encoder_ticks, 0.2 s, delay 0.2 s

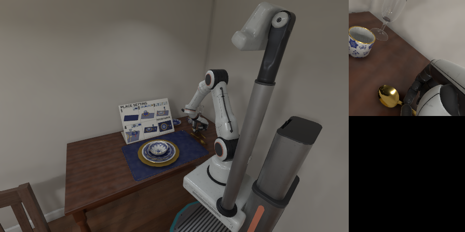R joints 24 30 113 -72 49 109, 508 -335 6, 1 0 -100, -15 -99 0, 0, tips 24 54 154, 27 75 156, 9 63 98, -14 58 87, -31 57 79. Torso joints 453. Base. Camera -213 643 770, 65 -61 -46, -67 -74 4
2324,2385,3337,1232,2609,3283,0,24,54,154,27,75,156,9,63,98,-14,58,87,-31,57,79,453,0,0,2048

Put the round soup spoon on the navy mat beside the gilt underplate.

2292,2337,3349,1282,2646,3240,0,25,57,153,27,72,155,9,62,98,-14,58,87,-30,56,79,453,0,0,2048
